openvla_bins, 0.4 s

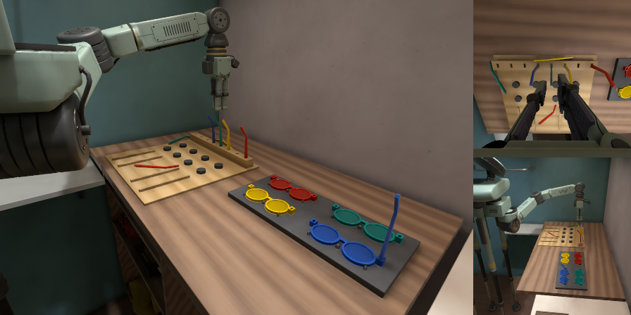R -62 -180 831, 0 92 40, 63 31 -72, 20. Base. Camera 1135, 3 -93 -37

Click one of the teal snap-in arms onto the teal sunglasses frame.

128 133 131 128 128 126 42 128 128 128
